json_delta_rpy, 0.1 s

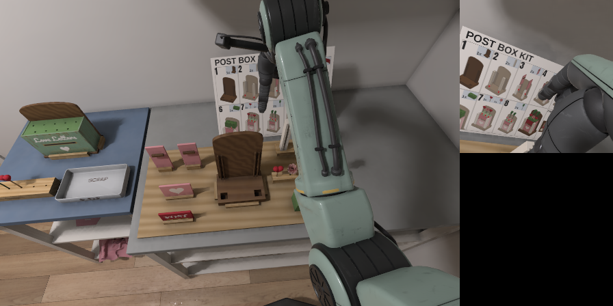R 701 -60 1137, 9 3 -100, 83 -55 6, 79, tips 20 -12 148, 20 118 151, 8 53 90, -14 48 80. Base. Camera 283 143 1506, 56 -12 -82, -28 -96 -5

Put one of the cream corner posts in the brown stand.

{"arm": {"position": {"x": 0.3, "y": -5.9, "z": -5.9}, "rotation": {"roll": -0.2, "pitch": 0.4, "yaw": -3.0}, "grip": 0.59, "thumb": {"thumb_x": 0.0, "thumb_y": 3.2, "thumb_z": 0.2}, "index": {"index_x": 0.1, "index_y": -3.0, "index_z": 0.2}}}
